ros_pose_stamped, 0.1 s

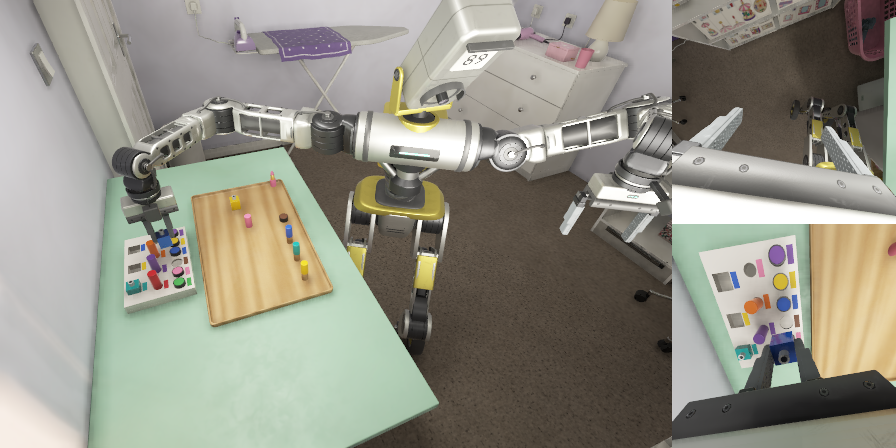R 308 -599 143, 1 1 -100, -60 80 0, 29. L 282 372 297, 0 0 -100, 0 -100 0, 110. Base. Camera 892 -84 781, -74 -10 -67, -15 99 3
right_pose: {position: {x: 0.3078, y: -0.5987, z: 0.1428}, orientation: {x: -0.315, y: 0.949, z: 0.004, w: 0.005}}
right_gripper: {position: 0.0291}
left_pose: {position: {x: 0.2822, y: 0.3723, z: 0.2971}, orientation: {x: 1.000, y: 0.000, z: 0.000, w: 0.000}}
left_gripper: {position: 0.1100}
base: {forward: 0.0000, left: 0.0000, turn_left: 0.000}

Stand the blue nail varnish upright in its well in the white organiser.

right_pose: {position: {x: 0.2970, y: -0.6498, z: 0.1428}, orientation: {x: -0.299, y: 0.954, z: 0.000, w: 0.000}}
right_gripper: {position: 0.0011}
left_pose: {position: {x: 0.2823, y: 0.3722, z: 0.2969}, orientation: {x: 1.000, y: 0.000, z: 0.000, w: 0.000}}
